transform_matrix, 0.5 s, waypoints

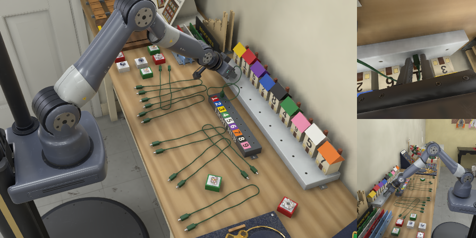R 718 180 900, 68 19 -71, -26 96 0, 19. Base. Camera 117 -913 1848, 24 68 -70, 94 -33 0
matrix: -0.688 -0.263 0.677 0.718 -0.186 0.965 0.186 0.180 -0.702 0.002 -0.712 0.900; gripper: 0.019
base: 0.000 0.000 0.000

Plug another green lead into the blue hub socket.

matrix: -0.693 -0.267 0.670 0.695 -0.191 0.964 0.186 0.177 -0.695 0.001 -0.719 0.950
